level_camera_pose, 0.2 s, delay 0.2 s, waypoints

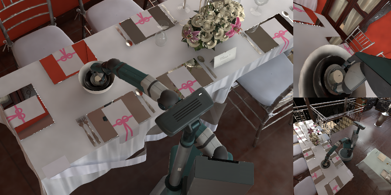R -182 1933 1241, 0 100 0, -75 0 66, 35, tips 15 12 124, 16 81 125, 7 45 63. Camera 1999, 4 86 50, 100 -4 0
R454983560500600500425500566035t500500500i500500500m500500500

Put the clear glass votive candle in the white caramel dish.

R454984560500600500426500567020t500512498i501487498
